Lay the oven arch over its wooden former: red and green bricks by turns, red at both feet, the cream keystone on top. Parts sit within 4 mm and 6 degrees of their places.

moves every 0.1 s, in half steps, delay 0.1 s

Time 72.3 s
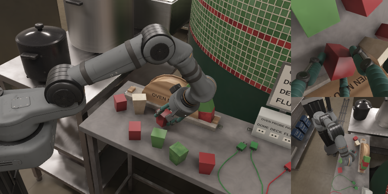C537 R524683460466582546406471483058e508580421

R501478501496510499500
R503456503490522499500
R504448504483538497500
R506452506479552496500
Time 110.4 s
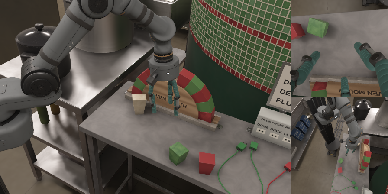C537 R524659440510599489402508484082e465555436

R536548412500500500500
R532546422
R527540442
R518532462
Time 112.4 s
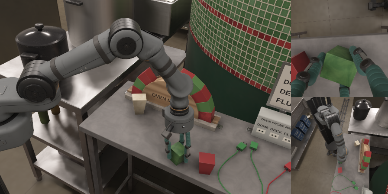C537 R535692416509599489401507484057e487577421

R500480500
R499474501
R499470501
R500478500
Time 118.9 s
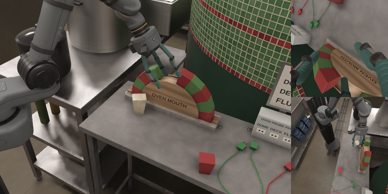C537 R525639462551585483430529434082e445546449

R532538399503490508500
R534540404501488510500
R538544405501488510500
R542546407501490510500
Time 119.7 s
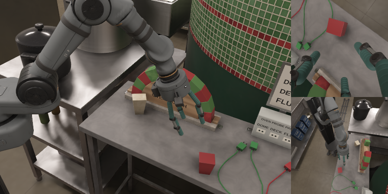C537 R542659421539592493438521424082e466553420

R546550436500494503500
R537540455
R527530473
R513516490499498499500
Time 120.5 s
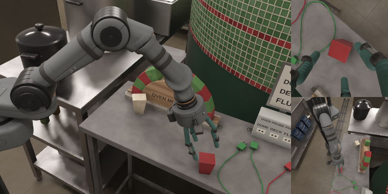C537 R552671407537593494441519422082e479565409

R510522501
R518542499500502500500
R527560496
R530566496500500500486
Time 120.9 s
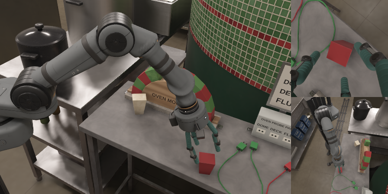C537 R555677407537593494440519422082e482569410

R524556496
R516540496500500500464
R507518499
hold
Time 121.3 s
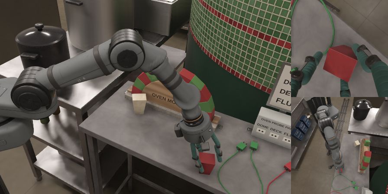C537 R559688406536593494440518422068e488579409

R500496500
R500496500
R501488499
R500482500
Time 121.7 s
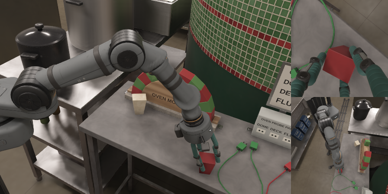C537 R559688406536593494440518422057e488580409

R500474500
R499468501
R499478501
R500492500
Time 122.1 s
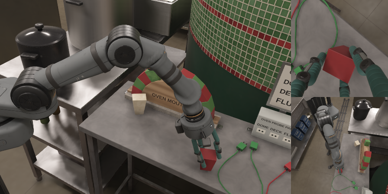C537 R559682406537593494440518422057e486577409

hold
hold
R493478510
R485454524
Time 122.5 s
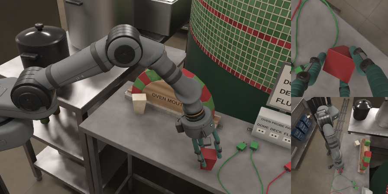C537 R559682406536593494440518422057e486576409

R475436543500502497500
R469428557501506496500
R465424567500508494500
R463422571500508494500
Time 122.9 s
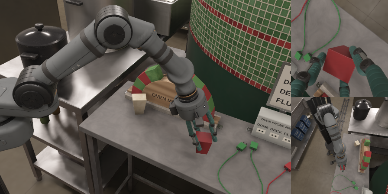C537 R554668416539592493438521424057e479566414

R464422574500510492500
R464424574500510492500
R464426577499510493500
R465426578499510493500
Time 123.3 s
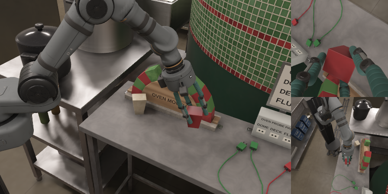C537 R546651432544589490435525428057e467554425

R466428582499512493500
R468432584499512493500
R469436588499510493500
R471442592496510493500
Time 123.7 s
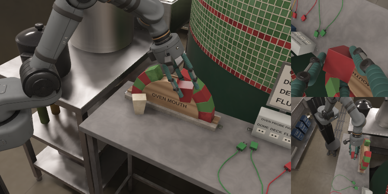C537 R539636450548586485430528434057e456548436

R472452596496510493500
R472464602496510493500
R474480606494510492500
R474496606496510490500
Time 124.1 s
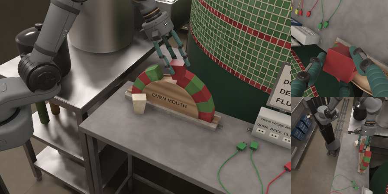C537 R533626471551583478427529438057e450549450

R474522601496510490500
R473544589494510492500
R475560568494508494500
R476568547497504497500
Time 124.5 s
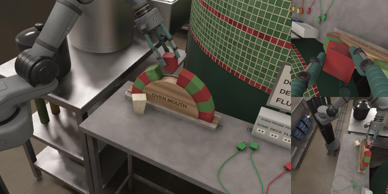C537 R527633492554579470424531443057e449557470

R480558526
R486540511
R493520504
hold
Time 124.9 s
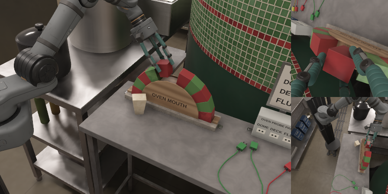C537 R524644498555578469424531444057e449563478

hold
hold
R499498499
hold
R500502500
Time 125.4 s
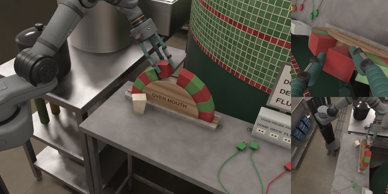C537 R524644498554578470423531444057e449563478

R500504500
R499508501
R499510501
R499510501
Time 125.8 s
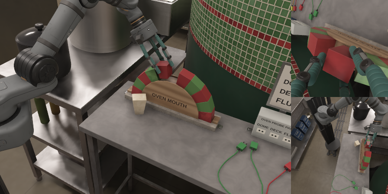C537 R524645498554578469423531444057e449564478

R497508500
R499508499
R499508499
R500510500
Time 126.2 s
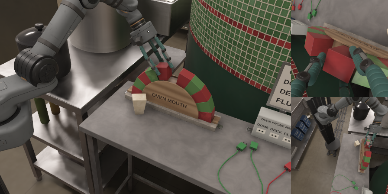C537 R523648498554578470424531444057e449565479

R499510501
R499506499
R499502499
R500502500
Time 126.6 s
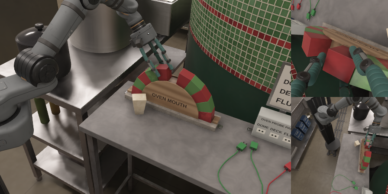C537 R523649498554578469424531444057e450565479

hold
hold
R500502500500502500516
R500500500
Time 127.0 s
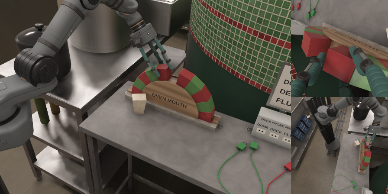C537 R523649498554578469423531444057e450565479

R500498500501500499500
R496494501
R484482507
R472464514
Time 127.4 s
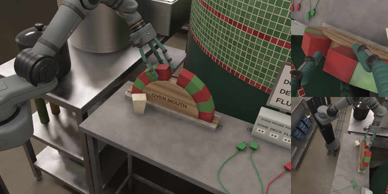C537 R523649498554578469423532444073e449565479

R453442521
R438428526
R428434519499500501500
R426450506500496503509
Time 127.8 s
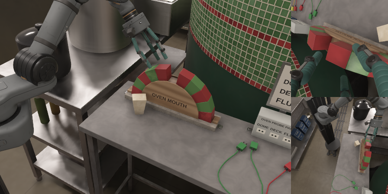C537 R514638502555578470424532444073e442559479

R429480489506484508500
R432508472510470513500e453440422
R439540456511460511500
R443566452509454508500
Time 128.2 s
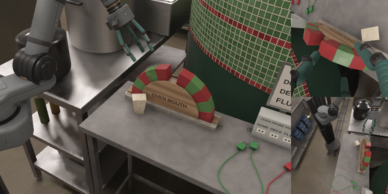C537 R498632501554582480430531436082e431548469

R455586452499452504500
R464598453493452499500
R476602462493464499500
R487600468493480501500
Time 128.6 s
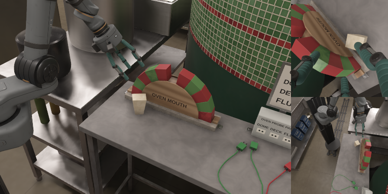C537 R488649491556583501457531415082e428543457

R506582480496492501500
R516558493
R511530497
hold
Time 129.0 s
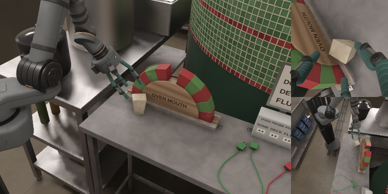C537 R488667487556583504465528410082e437551464

hold
hold
R501500501
hold
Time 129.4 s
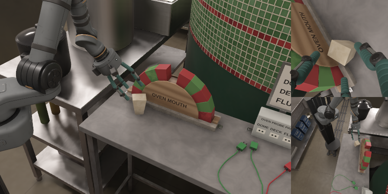C537 R488668486556583504465528411082e437552464

R501500501
R501500501
hold
R501500501
hold
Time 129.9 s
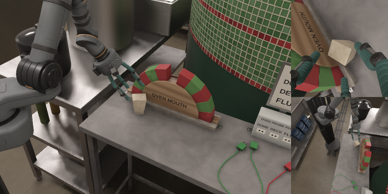C537 R488668487556583504465528411082e438552464

hold
R514520500
R528540500
R540556503
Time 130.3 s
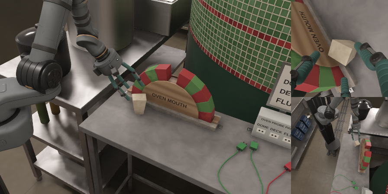C537 R489670487556583504465528411082e439553465

R541558504500500500486
R534550503
R523534503500500500465
R510516501
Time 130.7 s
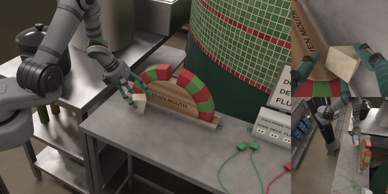C537 R498682487556583503465527410076e448564470

R503502500
R500496500
R500494500
R500488500
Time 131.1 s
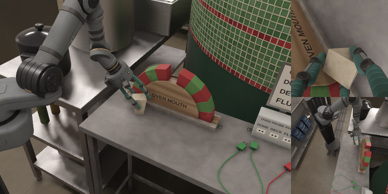C537 R499684487555583503465527411058e449566471

R500482500
R499474499
R499470499
R499478499
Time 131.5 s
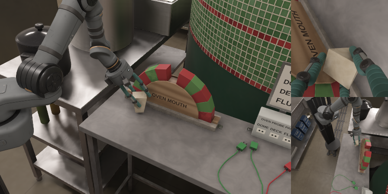C537 R499680487555583503465527411057e448563469

hold
hold
hold
hold
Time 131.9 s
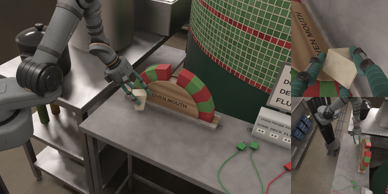C537 R499678487556583503465527411057e447561468

hold
hold
R497498500
hold
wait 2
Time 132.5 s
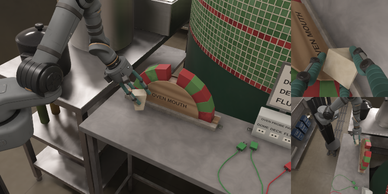C537 R499678487556583503465527411057e447561468

R504472496
R510442490500504500500
R518416484497514500500
R527400482494522500500
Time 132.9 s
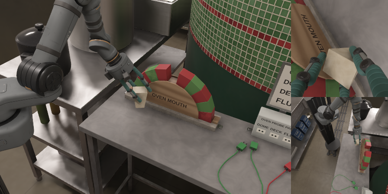C537 R500672486555583503464527411057e446556464

R531390480494528500500
R535388479497528500500
R542388477499528499500
R551390477499528499500
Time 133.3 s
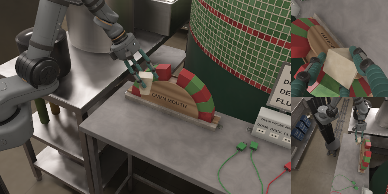C537 R507649482554583490448524418057e438546457

R559396486500526497500
R568402497500526497500
R572416512501524496500
R572434529501522496500
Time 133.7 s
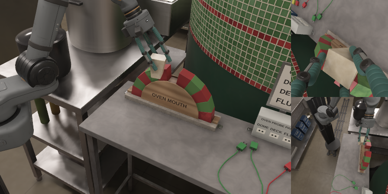C537 R519626478551583479432524431057e440546456

R564464541503518494500
R553496549503514494500
R537532542501510496500
R524560532501508496500
